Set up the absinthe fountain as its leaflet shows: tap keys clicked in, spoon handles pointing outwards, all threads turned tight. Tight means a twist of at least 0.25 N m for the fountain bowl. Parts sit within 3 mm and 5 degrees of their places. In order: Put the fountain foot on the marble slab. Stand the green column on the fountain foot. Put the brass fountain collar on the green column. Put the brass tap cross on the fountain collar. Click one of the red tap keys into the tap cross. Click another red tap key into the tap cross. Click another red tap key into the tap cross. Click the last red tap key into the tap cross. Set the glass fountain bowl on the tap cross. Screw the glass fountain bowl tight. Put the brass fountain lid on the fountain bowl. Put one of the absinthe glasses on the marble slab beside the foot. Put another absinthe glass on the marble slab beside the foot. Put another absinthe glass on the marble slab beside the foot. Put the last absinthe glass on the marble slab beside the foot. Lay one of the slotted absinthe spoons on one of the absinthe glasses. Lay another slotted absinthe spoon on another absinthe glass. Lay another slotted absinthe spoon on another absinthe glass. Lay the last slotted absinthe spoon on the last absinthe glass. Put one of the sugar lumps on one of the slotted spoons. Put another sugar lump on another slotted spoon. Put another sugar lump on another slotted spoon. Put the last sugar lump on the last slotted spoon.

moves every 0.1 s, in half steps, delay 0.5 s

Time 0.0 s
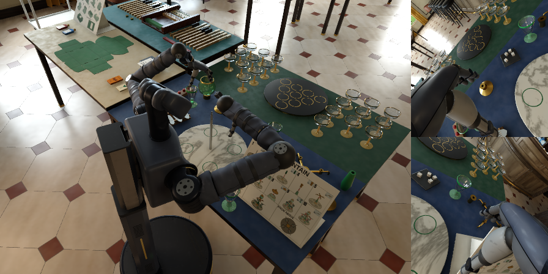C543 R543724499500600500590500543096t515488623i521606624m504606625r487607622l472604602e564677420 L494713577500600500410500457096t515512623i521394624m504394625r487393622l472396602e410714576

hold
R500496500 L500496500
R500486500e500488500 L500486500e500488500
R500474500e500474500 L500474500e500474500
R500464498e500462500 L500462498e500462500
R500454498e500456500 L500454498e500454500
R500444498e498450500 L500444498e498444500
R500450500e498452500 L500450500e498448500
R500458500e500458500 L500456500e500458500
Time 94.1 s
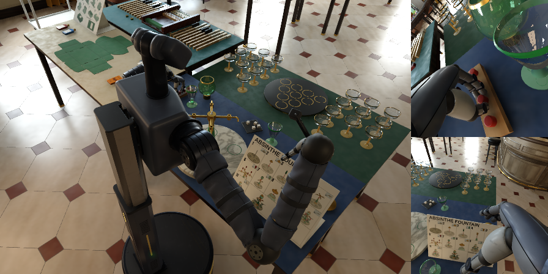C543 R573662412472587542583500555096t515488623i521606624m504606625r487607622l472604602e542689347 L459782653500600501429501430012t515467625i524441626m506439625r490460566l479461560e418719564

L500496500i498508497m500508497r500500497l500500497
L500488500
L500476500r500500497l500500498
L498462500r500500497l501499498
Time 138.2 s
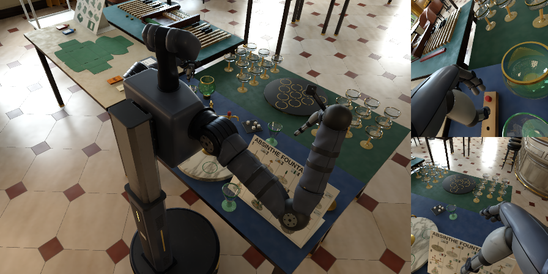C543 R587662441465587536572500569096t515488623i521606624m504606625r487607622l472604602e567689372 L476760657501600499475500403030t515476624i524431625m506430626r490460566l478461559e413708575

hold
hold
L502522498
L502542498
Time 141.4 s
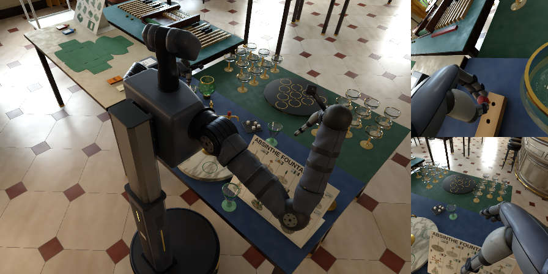C543 R587662441465587536572500569096t515488623i521606624m504606625r487607622l472604602e567689372 L473772666500600500498500400009t515468624i523444625m506442626r490459557l478459552e428711575

L525412419498542502500t500486496i498505498m500509496
L529416412498546502500
L530424408498550500500
L532432404498552500500
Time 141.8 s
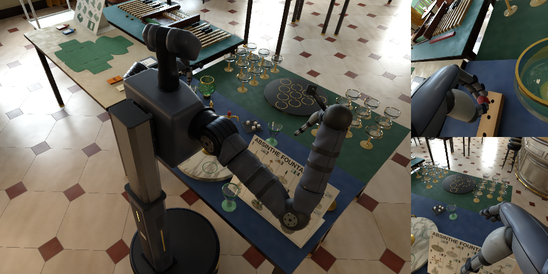C543 R588662441465587536572500569096t515488623i521606624m504606625r487607622l472604602e567689372 L475766661500600501489501401009t515468624i524445625m506442626r490457556l478458551e423711574

L535440398498556502500
L537444393500558502500
L539448391500560500500
L539450391498560500500
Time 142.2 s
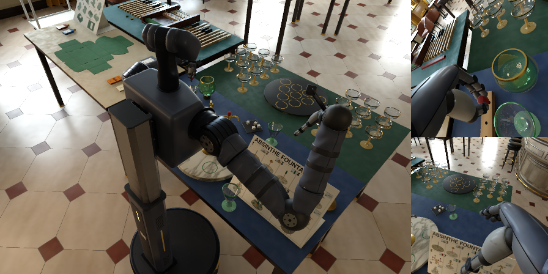C543 R587662441465587536572500569096t515488623i521606624m504606625r487607622l472604602e567689372 L480748644499600501458501409009t515468624i524445625m507442626r490457556l478458551e407706574

L539450391498560502500
L537452391500562502500
L536454389500562500500
L536458387500560500500i499504499m499510495
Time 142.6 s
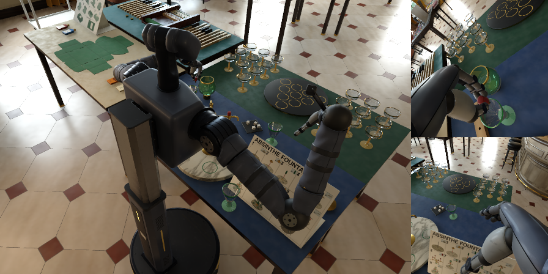C543 R587662441465587536572500569096t515488623i521606624m504606625r487607622l472604602e567689372 L488735622498600503425501433009t515468624i524445625m507442626r490457556l478458551e398698574

L534462386500558500500
L532466384500558500500
L532470382500556500500
L530472382500554500500
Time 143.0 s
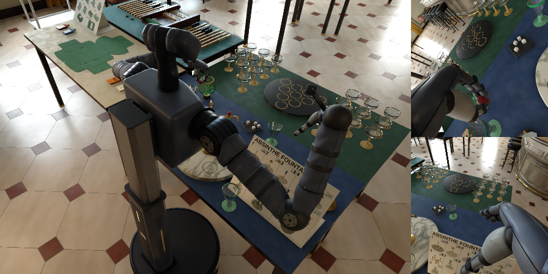C543 R587662441465587536572500569096t515488623i521606624m504606625r487607622l472604602e567689372 L496725598498600504404500473009t515468624i524445625m507442626r490457556l478458551e397695575

L526478389500552500500
L524486403500546500500
L515504438498530498500
L507522471498514498500t499488497i500503499m499509496
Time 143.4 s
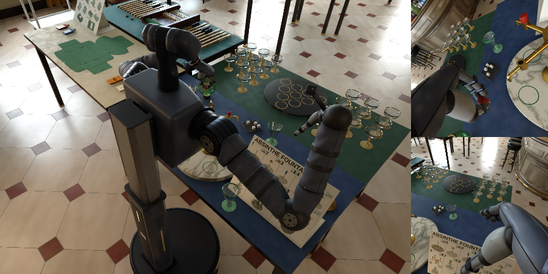C543 R587662441465587536572500569096t515488623i521606624m504606625r487607622l472604602e567689372 L503717574500600506401500515009t515468624i524445625m507442625r490457556l478458551e404696578

L501520490t499489497i500502499m499508496
L500508498t499490497i500501499
hold
hold
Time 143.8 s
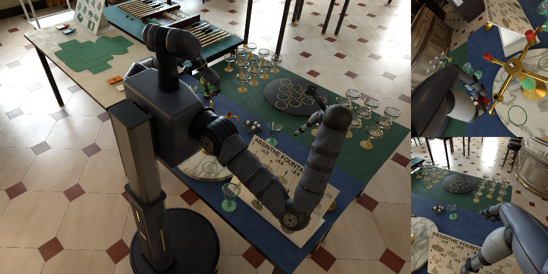C543 R588662441465587536572500569096t515488623i521606624m504606625r487607622l472604602e567689372 L509713552503600506413499549009t515468624i524445625m507442625r490457556l478458551e419701580

L500506502500500502500
L500512502500500504500
L500514502
L500512502
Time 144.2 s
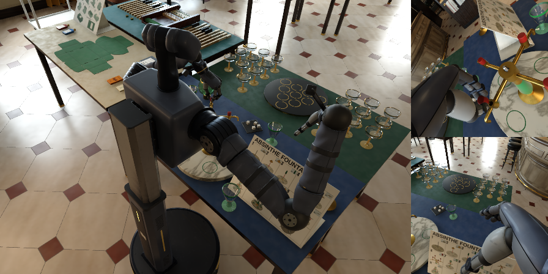C543 R587662441465587536572500569096t515488623i521606624m504606625r487607622l472604602e567689372 L509716550503600505414500551009t515468624i524444625m506442625r490457556l478458551e420703579

L500508500
hold
hold
L500508500t499487496i499503499m499510495
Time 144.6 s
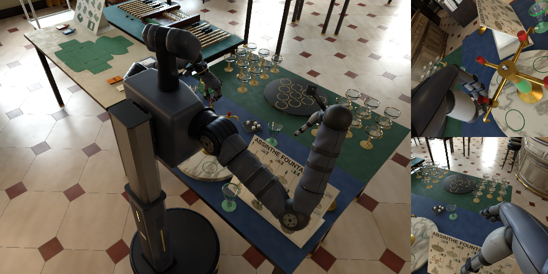C543 R587662441465587536572500569096t515488623i521606624m504606625r487607622l472604602e567689372 L509718550502600505414499551009t515468624i524444625m506442625r490457556l478458551e420704579

L500518500t500485495i499504499m499511494
L500520500t500484495
L500520500
L498522500i499504499
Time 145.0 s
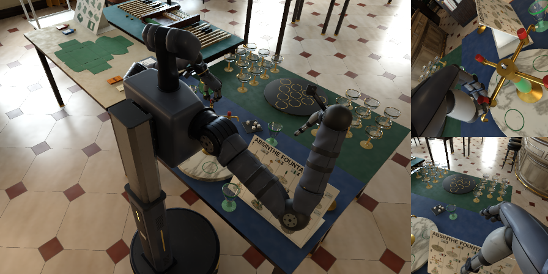C543 R587662441465587536572500569096t515488623i521606624m504606625r487607622l472604602e567689372 L509719550502600505414499551010t515468624i524444625m506442625r490457556l478458551e420704579

L498524500t500482494i499505499m500511495
L498522500t500480493i499506498m500512495
L498516500
L498506500
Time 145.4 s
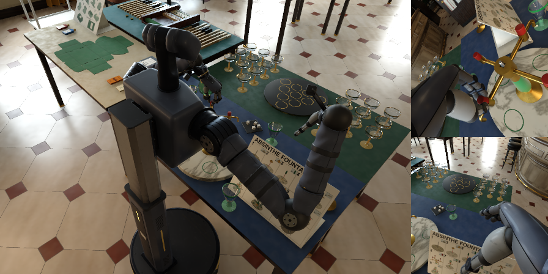C543 R587662441465587536572500569096t515488623i521606624m504606625r487607622l472604602e567689372 L509722550502600505414499551009t515467624i524445625m506443625r490457556l478458551e419705578

L498496500m500513494
L500488500t500479493
L500482498
L498486498
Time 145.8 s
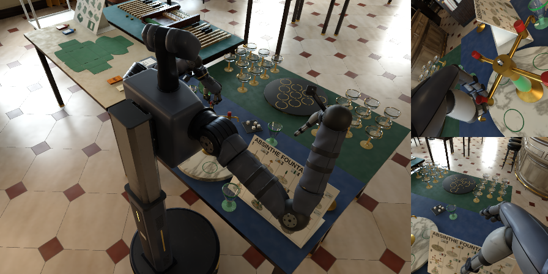C543 R587662441465587536572500569096t515488623i521606624m504606625r487607622l472604602e567689372 L509724550503600506414499551008t515467624i524446625m506443624r490457556l478458551e418706577

hold
hold
L500500500t499485495i498505498m498511495
L500504500t500495498i499502499m499504498
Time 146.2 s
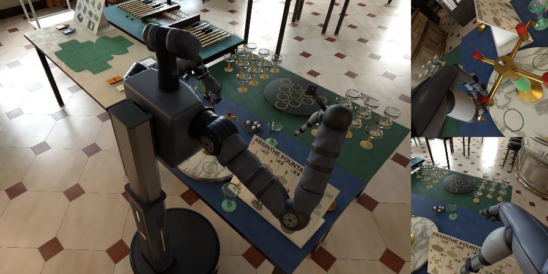C543 R588662441465587536572500569096t515488623i521606624m504606625r487607622l472604602e567689372 L509722550502600505414499551009t516467624i525445625m507442625r490457556l478458551e419705578

Lt500501500i500499500m500499500
Lt500502500i500498500m501498500
Lt500502500i500496500m501496500
L500498500t500503500i500496500m501496500
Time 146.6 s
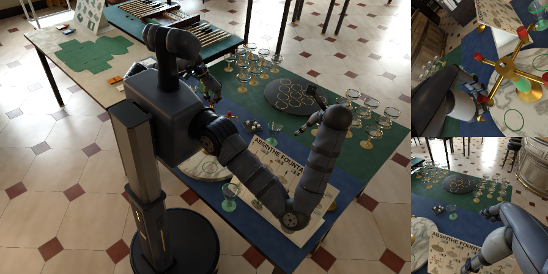C543 R587662441465587536572500569096t515488623i521606624m504606625r487607622l472604602e567689372 L509721550502600505414499551009t515467624i525444626m507442625r490457556l478458551e419705578

L500488500t500507500i500490500m500493500r500502504l501502502
L498476500t500504500m499494500r500501504l501503503
L500458500t500501500i499494500r500502507l500502505
L500450500m499499500
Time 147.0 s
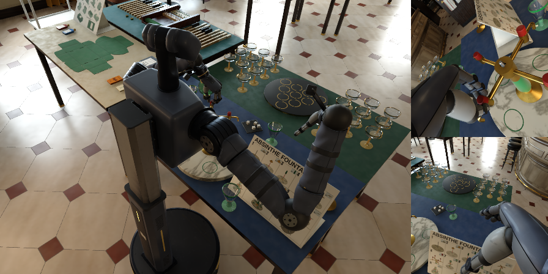C543 R587662441465587536572500569096t515488623i521606624m504606625r487607622l472604602e567689372 L509722550502600505414499551013t515470625i525443626m507440625r490457556l478458551e419705578

L500466500i499500500r500500504l500500503
L500488500r500500502
Lr500500502l501500502
hold
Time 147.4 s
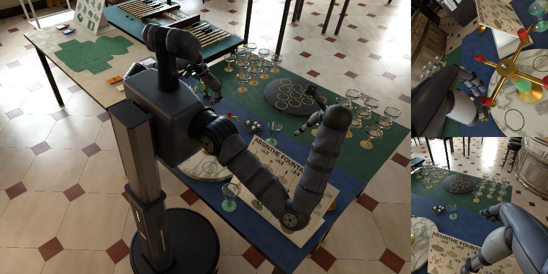C543 R587662441465587536572500569096t515488623i521606624m504606625r487607622l472604602e567689372 L509718550502600505414499551027t515475625i525433625m507433625r490459559l479461554e420704579

L498502504t500504500i500496500m500496500l500500502
L499508526498494500500t500512500i500488500m500488500r500500501
L498518555498488500500t500520500i500480500m500480500l500500501
L495528585498482500500t500525500i500476500m500475500
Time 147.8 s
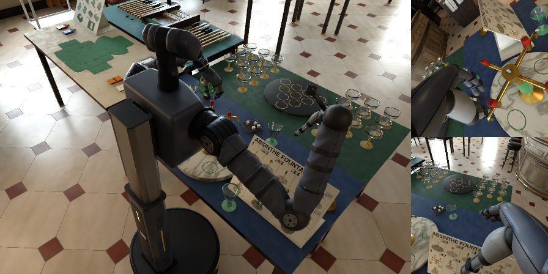C543 R587662441465587536572500569096t515488623i521606624m504606625r487607622l472604602e567689372 L509712550502600505414499551026t515474625i524433625m507433625r490460565l479461558e423702581

L493534605498476500500t500525499i500478500m500474500
L492538613500474500500t500520498i500485499m500481500
L494538615500474500500i500492499
L494538615500474500500i500494499
L494536615500474500500
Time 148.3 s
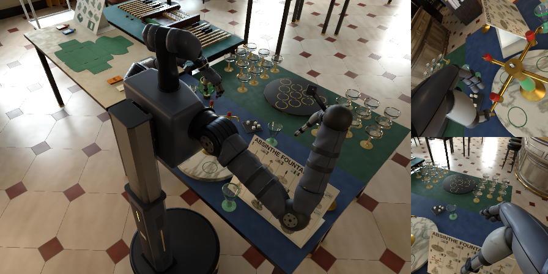C543 R588662441465587536572500569096t515488623i521606624m504606625r487607622l472604602e567689372 L509714556501600504412499548048t515484625i524421626m507421625r490460566l478461559e419701580

L494536615500474500500
L494538615500474500500
L496538615500474500500
L496536613500474500500
